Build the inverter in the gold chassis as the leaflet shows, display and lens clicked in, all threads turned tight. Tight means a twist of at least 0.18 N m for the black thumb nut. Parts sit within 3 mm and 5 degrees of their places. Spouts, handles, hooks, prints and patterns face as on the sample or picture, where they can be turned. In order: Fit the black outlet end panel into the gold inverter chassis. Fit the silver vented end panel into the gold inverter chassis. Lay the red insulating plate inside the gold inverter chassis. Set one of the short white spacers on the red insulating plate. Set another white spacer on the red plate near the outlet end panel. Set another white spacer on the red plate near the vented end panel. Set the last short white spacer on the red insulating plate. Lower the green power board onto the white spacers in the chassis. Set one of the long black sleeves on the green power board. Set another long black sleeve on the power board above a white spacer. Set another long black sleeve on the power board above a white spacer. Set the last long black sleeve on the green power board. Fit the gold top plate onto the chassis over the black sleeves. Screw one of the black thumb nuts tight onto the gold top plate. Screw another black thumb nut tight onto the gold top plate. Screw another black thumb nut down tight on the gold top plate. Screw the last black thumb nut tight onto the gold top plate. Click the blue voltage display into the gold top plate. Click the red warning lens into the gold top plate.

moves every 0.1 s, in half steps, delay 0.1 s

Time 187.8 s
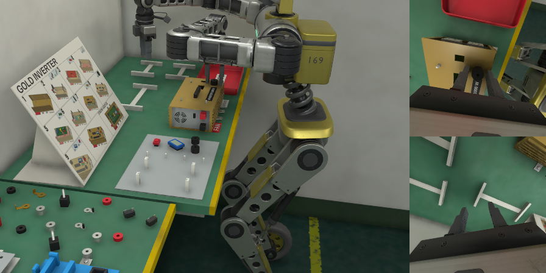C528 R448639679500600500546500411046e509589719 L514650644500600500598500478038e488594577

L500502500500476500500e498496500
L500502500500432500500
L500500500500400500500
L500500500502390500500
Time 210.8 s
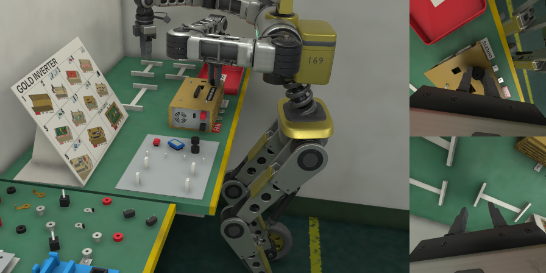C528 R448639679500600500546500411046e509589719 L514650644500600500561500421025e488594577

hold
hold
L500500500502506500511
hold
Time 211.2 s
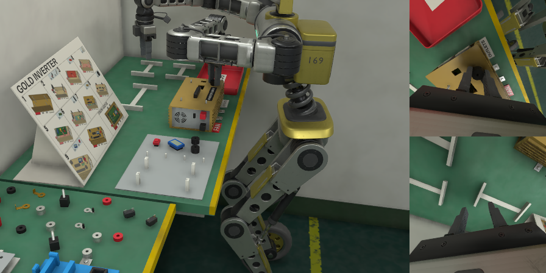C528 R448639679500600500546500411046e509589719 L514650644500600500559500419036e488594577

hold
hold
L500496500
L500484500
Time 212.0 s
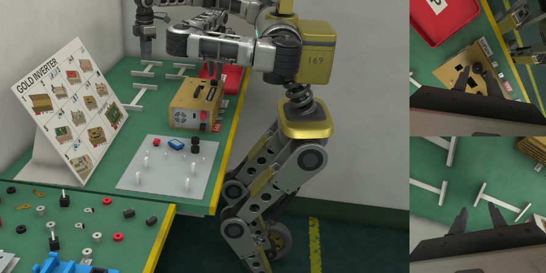C528 R448639679500600500546500411046e509589719 L514642643500600500558500419036e488590576

L492490442500492500500
L485502414500488500500
L482506395500486500500
L482508387500486500500
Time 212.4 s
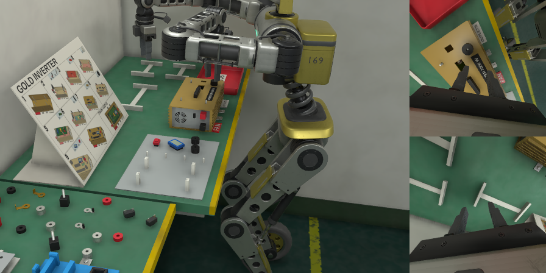C528 R448639679500600499546500411046e509589719 L511641626500600500565501424040e485590558

L482510385500484500500e512502378
L482512385498484500500
L482514385498484500500
L482518385498484498500
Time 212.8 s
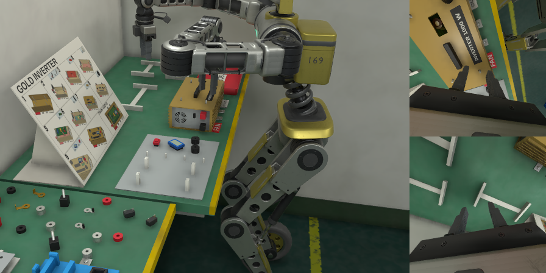C528 R448639679500600499546500411046e509589719 L507644601499600501574501432040e490591530

L482522385500484498500
L482526387500484500500
L482530387498486500500
L482534389498486500500
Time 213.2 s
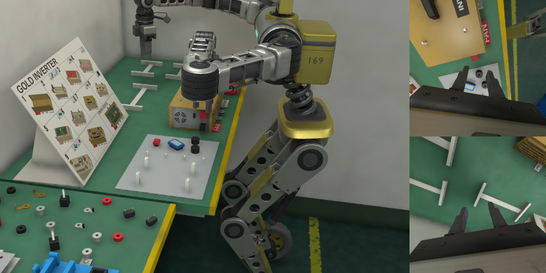C528 R448639679500600499546500411046e509589719 L504649576500600501581501441040e508595503

L482536395498486500500
L485540416498488500500
L490544440498492500500
L495542466500496500500
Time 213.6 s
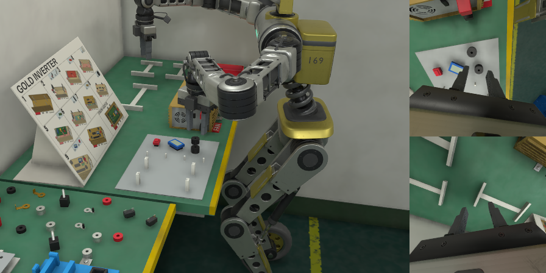C528 R448639679500600499546500411046e509589719 L501658557500600500586500448040e527598490

L496534486500498502500
L498520496
L500508500
hold
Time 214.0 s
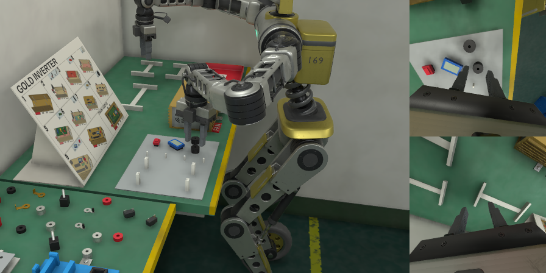C528 R448639679500600500546500411046e509589719 L500663555499600500586501449040e529599489

hold
hold
L500514500
L500526500
L500532500e496506502
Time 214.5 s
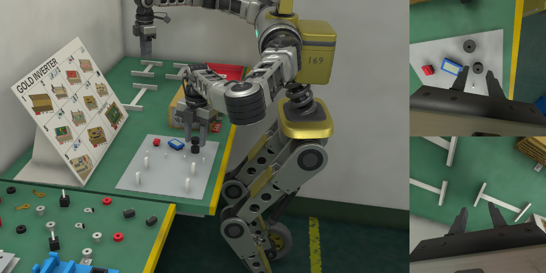C528 R448639679500600500546500411046e509589719 L500665555499600500586501449040e529600490

L500528500e496504502
L500516500e496504504
L500506500e498502502
Le498498502
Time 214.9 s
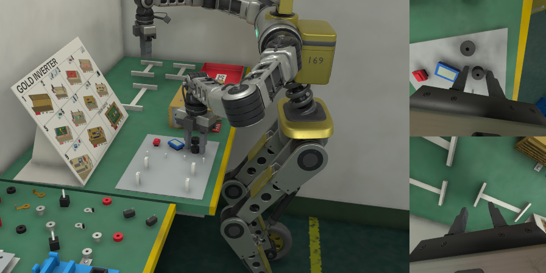C528 R448639679500600500546500411046e509589719 L500670555499600500586500449040e528601490

hold
hold
L500500500500500498460
hold
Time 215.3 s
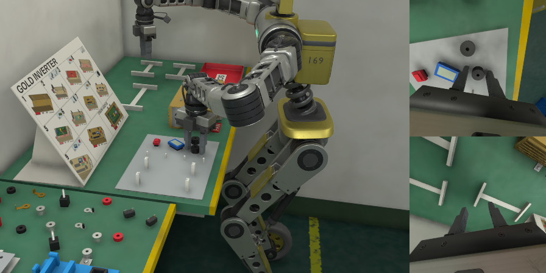C528 R448639679500600500546500411046e509589719 L500670555500600500586500449040e528601490

hold
hold
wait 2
L500486500
L500468500
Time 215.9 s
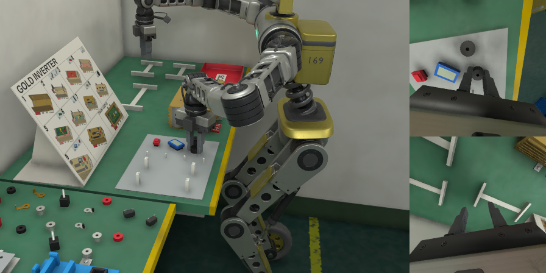C528 R448639679500600500546500411046e509589719 L500670555500600500586500449023e528600490

L500446504
L498432510500498500500
L493440528500494500500
L488454552500492500500
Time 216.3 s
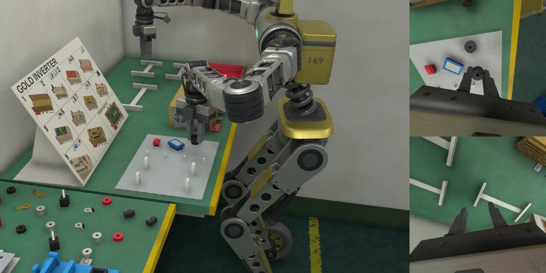C528 R448639679500600500546500411046e509589719 L500657557500600500587500450023e525597491

L479464579500488500500
L473466597500484500500e398486574
L472466605500482500500
L472466607502482500500
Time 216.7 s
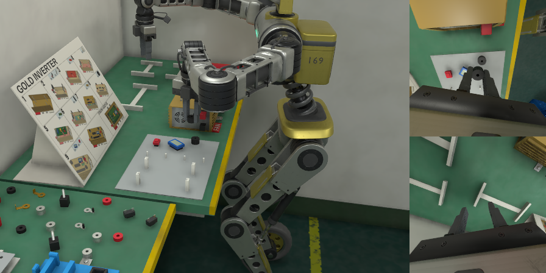C528 R448639679500600500546500411046e509589719 L495649575500600500591500459023e505594507

L472468607502482500500
L472468605500482502500
L477472593500486502500
L480480573502488502500
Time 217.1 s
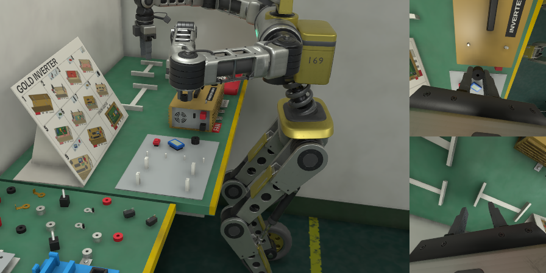C528 R448639679500600500546500411046e509589719 L489642598500600499596500472023e491591528

L488498544502492500500
L493518522
L498530508
L500530502e500506500
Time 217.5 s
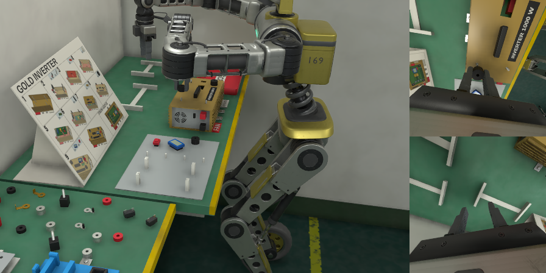C528 R448639679500600500546500411046e509589719 L487643606500600500597500476023e489592534

L500520500e500504500
L498508500e500504500
L500504500
hold
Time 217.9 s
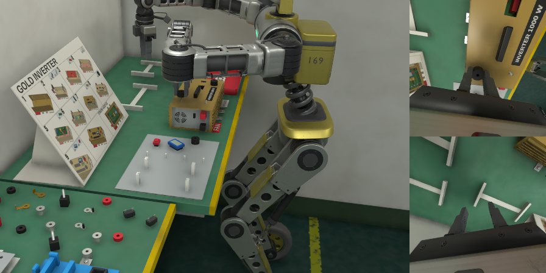C528 R448639679500600500546500411046e509589719 L486647607500600500597500476023e489593534

hold
hold
L500504498
L502508498
L502516498
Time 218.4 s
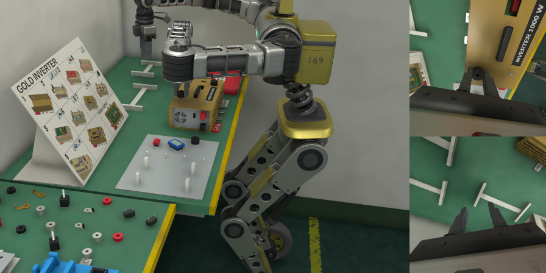C528 R448639679500600500546500411046e509589719 L487647606500600500597500476023e489594534

L500520500
L500516500
hold
hold
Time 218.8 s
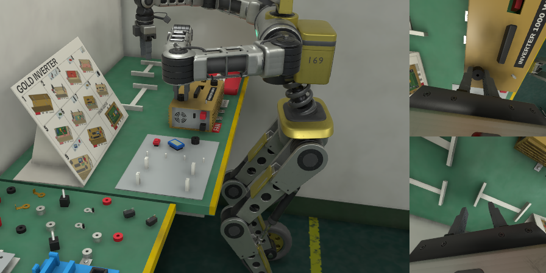C528 R448639679500600500546500411046e509589719 L487650606500600500597500476023e489595534

L500506500500546500500
L500506500500594500500
L500506500500612500500
L500506500500612500500e500498500
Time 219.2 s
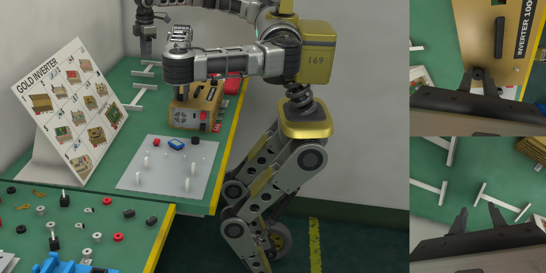C528 R449639679500600500546500411046e509589719 L487650606500600500578500437023e489595534

L500506500500612500500
L500506500500612500500
L500506500500614500500e500496498
L500506500500614502500
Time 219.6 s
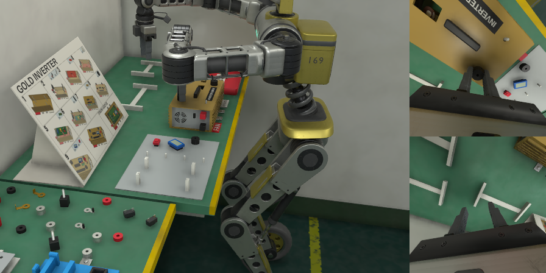C528 R448639679500600500546500411046e509589719 L487650606500600500506500400023e489594534

L500506500500612502500
L500506500500612502500
L500506500500614502500
L500504500500614502500
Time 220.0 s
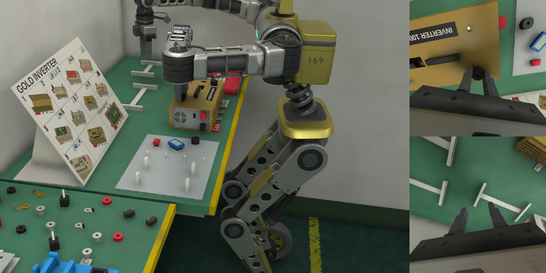C528 R448639679500600500546500411046e509589719 L487650606500600500430500429023e489594534

L500504500500614502500e500496500
L500504500500614502500
L500504500500612502500
L500504500500612502500
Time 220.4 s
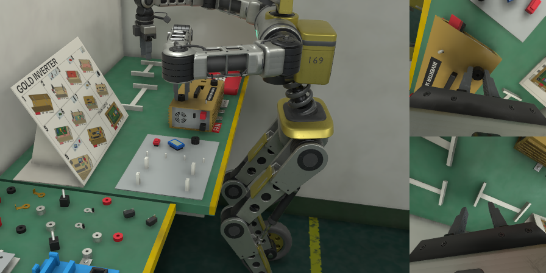C528 R448639679500600500546500411046e509589719 L487650606500600500400500505023e489594534

L500504500500614502500e500496498
L500504500500614502500
L500504500500612502500
L500504500500612500500
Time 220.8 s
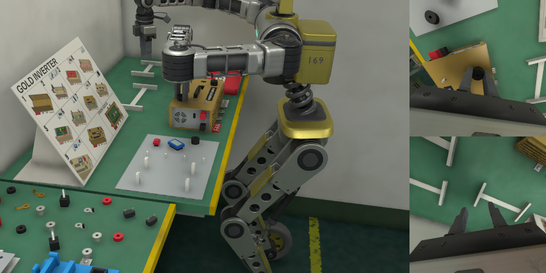C528 R448639679500600500546500411046e509589719 L487650606500600500436500577023e489593534

L500504500500614500500
L500504500500614502500e500496498
L500504500500614500500
L500504500500614500500
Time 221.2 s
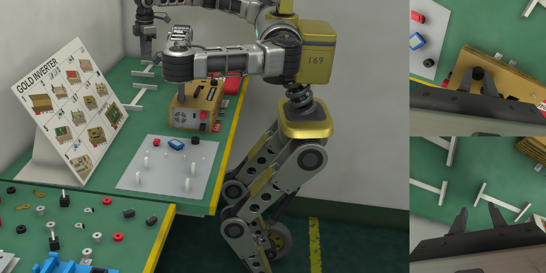C528 R448639679500600500546500411046e509589719 L487650606500600500515500599023e489593534

L500504500500612500500
L500504500500612500500
L500504500500614500500e498498498
L500504500500606500515
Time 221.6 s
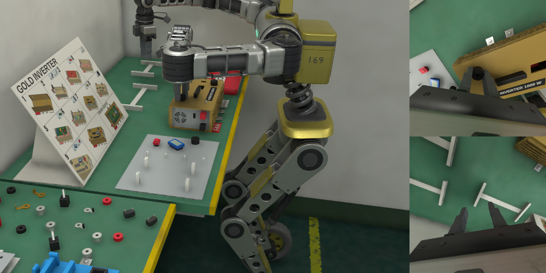C528 R448639679500600500546500411046e509589719 L487650606500600500583500555023e489593534

L500504500500566500500
L500504500500526500500
hold
L500500500500492500500
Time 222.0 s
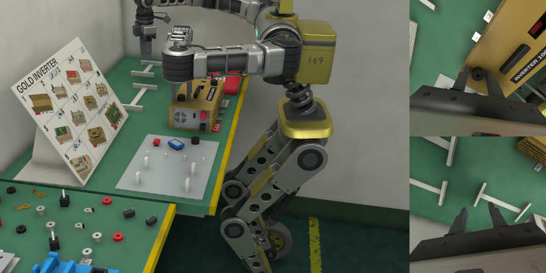C528 R448639679500600500546500411046e509589719 L487651606500600500598500518038e489593534

L500500500500452500500
L500500500500412500500e498498498
L500500500500394500500
L500500500500388500500
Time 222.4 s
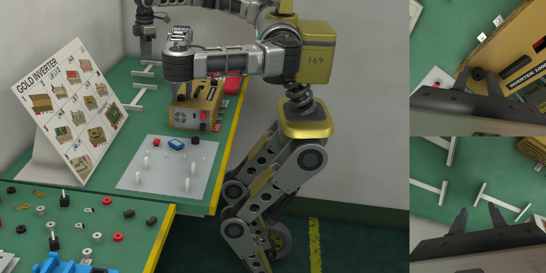C528 R448639679500600500546500411046e509589719 L487651606500600500575500566038e489593534

L500500500500388500500e500500496
L500500500500388500500
L500498500500388500500
L500500500500388500500e498498500
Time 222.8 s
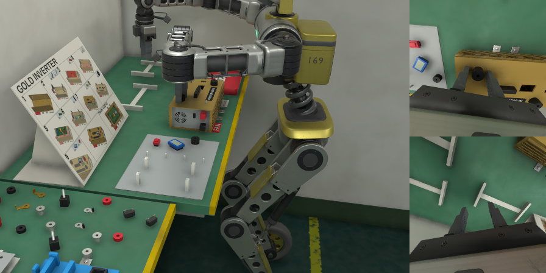C528 R448639679500600500546500411046e509589719 L487651606500600500511500599038e489594534

L500500500500390500500
L500500500500390500500
L500500500500388500500
L500500500500388500500e498496500
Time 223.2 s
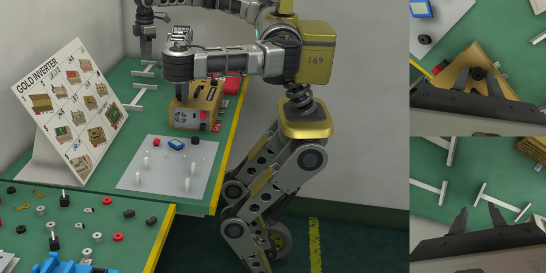C528 R448639679500600500546500411046e509589719 L487651606500600500434500575038e489594534

L500500500500388500500
L500500500500388500500
L500500500500388500500
L500500500500390500500
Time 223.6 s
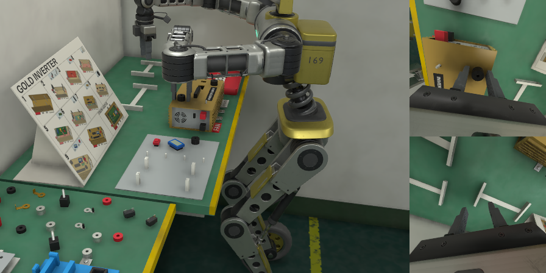C528 R448639679500600500546500411046e509589719 L487651606500600500400500500038e489594534

L500500500500390500500e500500498
L500500500502388500500
L500500500502388500500
L500500500500388500500e498496500
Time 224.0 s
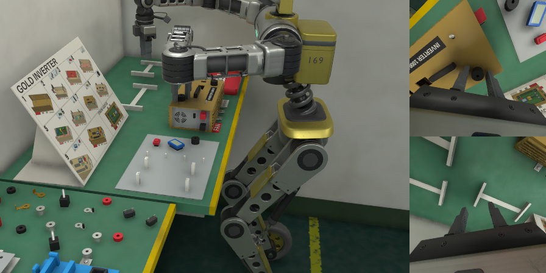C528 R448639679500600500546500411046e509589719 L487650606499600501441500420038e489595534

L500500500500388498500
L500500500500388498500
L500500500500388500500
L500500500500390500500
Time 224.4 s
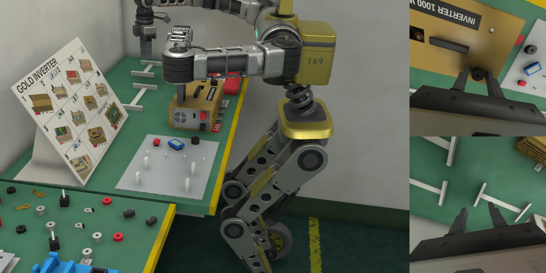C528 R448639679500600500545500411046e509589719 L487650606500600500510500401038e489595534

L500500500500390500500
L500502500500388500500e500500500
L500502500502388500500
L500500500502396500500
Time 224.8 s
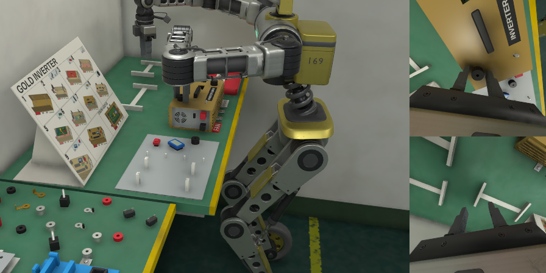C528 R448639679500600499546500411046e509589719 L487651606500600500580500441038e489595534

L502500500500436500500
L500500500500476500500
L500500500500496500500
L500500500500500500462
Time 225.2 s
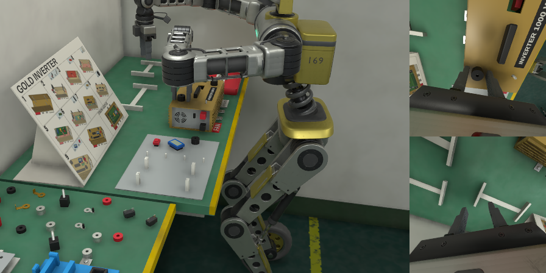C528 R448639679500600500546500411046e509589719 L487651606500600500597500477038e489596534

hold
hold
hold
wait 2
L500500500500548500500e500494500
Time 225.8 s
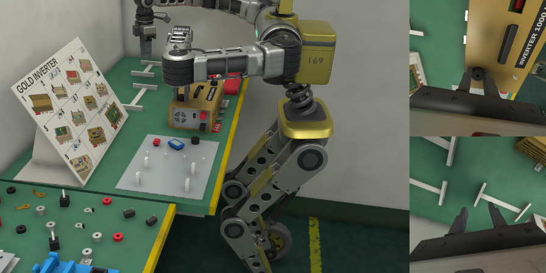C528 R448639679500600500546500411046e509589719 L487651606500600500597500476025e489596534

L500500500500594500500
L502500500498610500500
L502498500498610500500
L502498500500612500500e498490502
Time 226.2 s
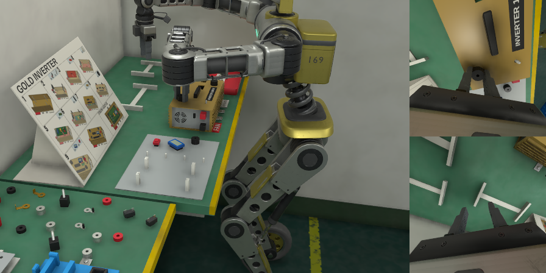C528 R448639679500600500546500411046e509589719 L487651606500600500555500416025e489595534

L502498500500612502500
L502498500500612502500
L502498500500612502500
L502498500500612502500
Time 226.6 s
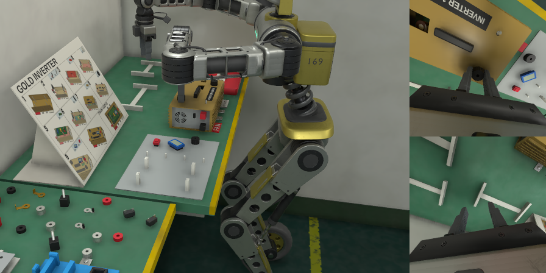C528 R448639679500600500545500411046e509589719 L487651606500600500484500401025e489595534

L502498500500612502500e500494500
L502498498500612502500
L502498498500612502500
L502498498500612502500
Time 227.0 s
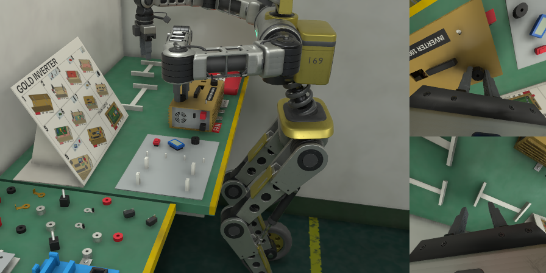C528 R448639679500600499546500411046e509589719 L487651606500600500411500454025e489594534

L502498498500612502500e500494498
L500498498500612502500
L500498498502612502500
L500498498502612502500
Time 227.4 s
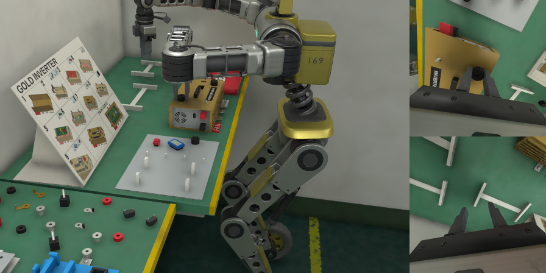C528 R448639679500600500546500411046e509589719 L487651606500600500403500526025e489594534

L500498498502612502500
L500498498502610502500e500494496
L500498498502610500500
L500498498502612500500
